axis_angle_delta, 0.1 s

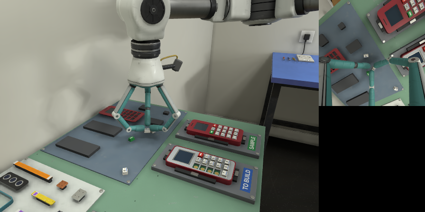R 487 143 810, 4 -1 -100, -79 61 -4, 12, tips 0 -11 167, 11 6 167, -12 6 167. Base. Camera 117 402 1105, 70 -57 -43, -63 -78 -1

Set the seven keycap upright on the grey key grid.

position: -7.1 -0.7 1.2; rotation: -0.15 -0.13 0.98 24.8; gripper: 1.0; index: -0.2 0.0 0.0; middle: 0.1 0.0 -0.1
base: 0.0 0.0 0.0
